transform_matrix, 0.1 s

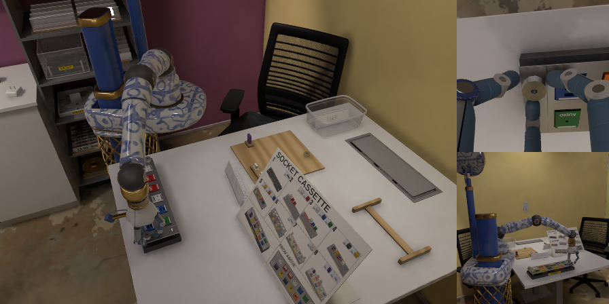R 146 -618 67, 0 -1 -100, 10 99 -1, 34, tips 0 -25 147, 22 13 147, -22 12 147. Base. Camera 489 -1253 962, -10 76 -64, 99 11 -2
matrix: -0.995 0.101 -0.003 0.146 0.101 0.995 -0.006 -0.618 0.002 -0.006 -1.000 0.067; gripper: 0.034; thumb: 0.000 -0.025 0.147; index: 0.022 0.013 0.147; middle: -0.022 0.012 0.147
base: 0.000 0.000 0.000

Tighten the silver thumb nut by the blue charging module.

matrix: -0.993 0.119 -0.003 0.145 0.119 0.993 -0.006 -0.618 0.002 -0.006 -1.000 0.069; gripper: 0.025; thumb: 0.000 -0.020 0.147; index: 0.015 0.009 0.147; middle: -0.017 0.009 0.147
